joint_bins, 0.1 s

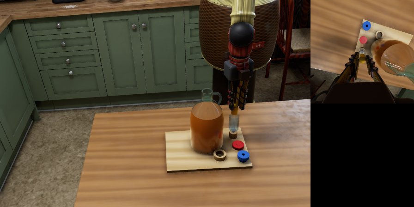R joints 31 32 39 81 -1 28 -30, 530 -296 178, 0 0 -100, 0 -100 0, 23. Torso joints 411. Camera 1425 -840 929, -79 21 -58, 31 95 -8

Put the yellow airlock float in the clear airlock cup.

128 130 128 127 128 128 128 36 128
